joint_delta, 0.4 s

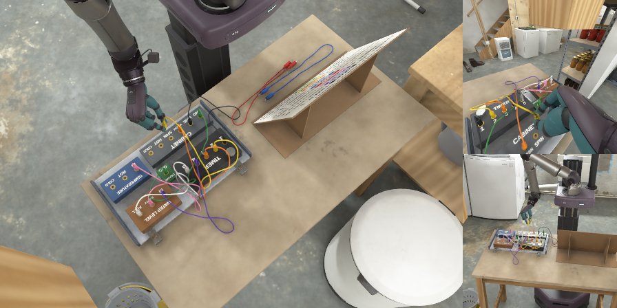R joints 90 63 -18 124 -76 -67 43, 143 -298 131, 47 27 -84, 55 -83 5, 1, tips 10 34 124, 16 56 127, 7 45 64, -10 43 57, -22 42 52. Torso joints 863. Base. Camera 698 -431 1149, -33 20 -92, 63 78 -5

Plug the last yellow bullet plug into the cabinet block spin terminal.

R527606514435517494495499t502511497i502488496m500500500r500500499l501500500 B500500500
